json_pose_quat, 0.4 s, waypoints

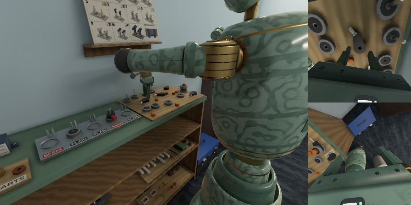R 410 -377 177, 0 0 -100, -38 -93 0, 110. L 564 129 48, -1 1 -100, 93 -37 -1, 52. Base. Camera -105 662 371, 69 -61 -40, -67 -74 -2
{"right": {"position": [0.410, -0.377, 0.177], "rotation": [0.000, -0.981, 0.191, 0.002], "gripper": 0.110}, "left": {"position": [0.564, 0.129, 0.048], "rotation": [0.005, -0.828, -0.561, 0.002], "gripper": 0.052}, "base": [0.000, 0.000, 0.000]}

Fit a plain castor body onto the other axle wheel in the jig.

{"left": {"position": [0.563, 0.129, 0.028], "rotation": [0.004, -0.829, -0.560, 0.002]}}
